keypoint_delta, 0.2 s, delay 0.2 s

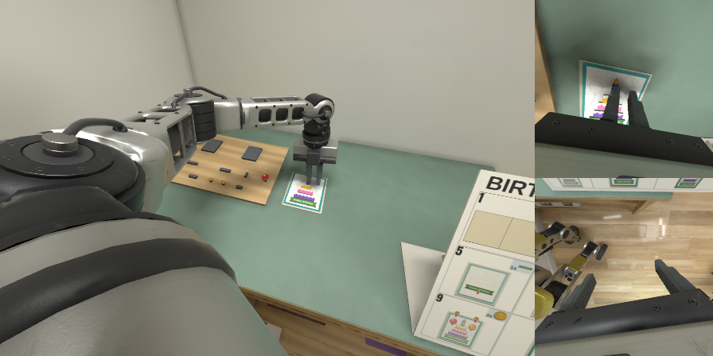R 388 287 -103, 0 100 0, 100 0 -7, 100. L 135 453 466, 8 99 -15, 95 -12 -28, 15. Base. Head 49 44. Camera 1324, 0 69 72, 100 0 0

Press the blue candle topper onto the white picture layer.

R500500500 L499490500 B500500500 E500500
